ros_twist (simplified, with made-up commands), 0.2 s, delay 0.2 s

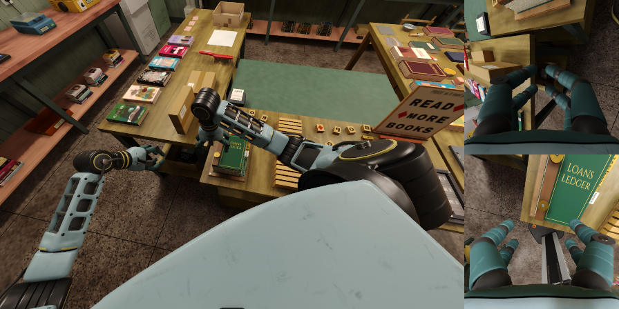R 437 -139 220, 2 -1 -100, -43 -90 0, 81, tips 18 -49 131, 19 49 131, -19 48 131, -19 -48 131. L 525 74 188, 27 -54 -80, -63 52 -57, 11, tips 19 13 131, 19 -14 131, -19 -14 131, -19 14 131. Base. Head -30 60. Camera 111 -34 740, 43 -25 -87, -50 -87 0

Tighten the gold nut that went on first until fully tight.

right_twist: {linear: {x: 0.001, y: 0.002, z: 0.001}, angular: {x: 0.00, y: 0.00, z: 0.00}}
right_gripper: {position: 0.082}
right_thumb: {thumb_x: 0.000, thumb_y: 0.000, thumb_z: 0.000}
right_index: {index_x: 0.000, index_y: 0.000, index_z: 0.000}
right_middle: {middle_x: 0.000, middle_y: 0.000, middle_z: 0.000}
right_ring: {ring_x: 0.000, ring_y: 0.000, ring_z: 0.000}
left_twist: {linear: {x: 0.000, y: 0.000, z: 0.000}, angular: {x: 0.00, y: 0.00, z: 0.00}}
left_gripper: {position: 0.011}
left_thumb: {thumb_x: 0.000, thumb_y: 0.000, thumb_z: 0.000}
left_index: {index_x: 0.000, index_y: 0.000, index_z: 0.000}
left_middle: {middle_x: 0.000, middle_y: 0.000, middle_z: 0.000}
left_ring: {ring_x: 0.000, ring_y: 0.000, ring_z: 0.000}
cmd_vel: {linear: {x: 0.000, y: 0.000}, angular: {z: 0.00}}
head: {pan: 0.00, tilt: 0.00}
